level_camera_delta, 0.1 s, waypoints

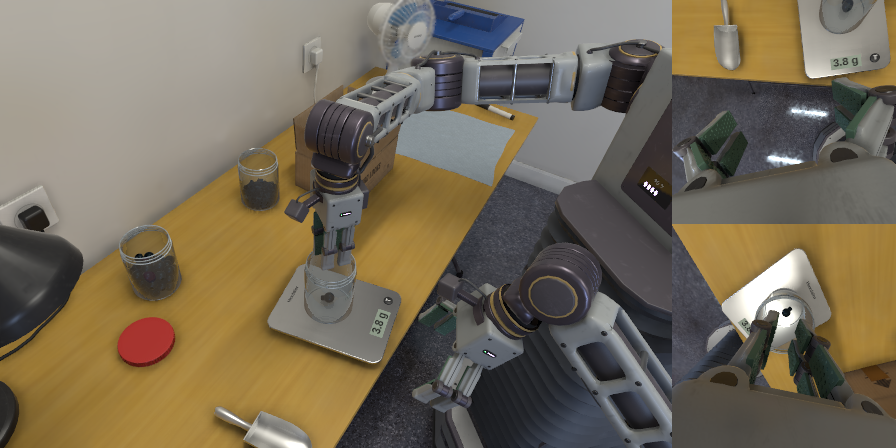R 24 563 541, 0 100 1, -36 0 93, 24. L 167 591 355, -45 89 9, 20 0 98, 112. Camera 731, 4 68 73, 100 -5 0

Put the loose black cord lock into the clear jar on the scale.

R505480503500500500540 L500500501500500501500
